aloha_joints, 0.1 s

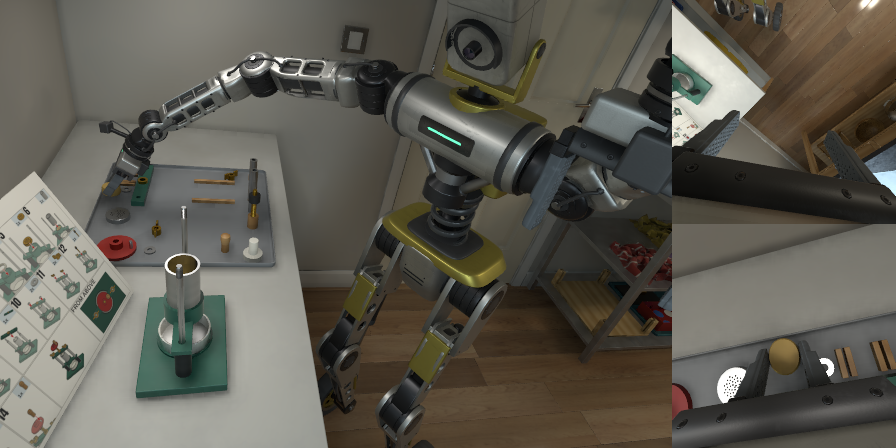R joints 62 70 -98 50 -84 26 16, 467 -676 47, 45 -29 -84, -54 -84 0, 39. L joints -22 140 40 72 133 -108 17, 415 342 535, 0 0 -100, 0 100 0, 110. Torso joints 454. Base. Camera 813 385 739, -62 -53 -57, -72 67 17
[-0.386, 2.441, 0.704, 1.254, 2.313, -1.891, 0.289, 1.00, 1.087, 1.228, -1.705, 0.872, -1.470, 0.461, 0.280, 0.35, 0.454, 0.000, 0.000, 0.000]

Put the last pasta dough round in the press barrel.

[-0.386, 2.441, 0.704, 1.253, 2.313, -1.891, 0.288, 1.00, 1.210, 1.349, -1.725, 1.138, -1.684, 0.539, 0.435, 0.35, 0.453, 0.000, 0.000, 0.000]
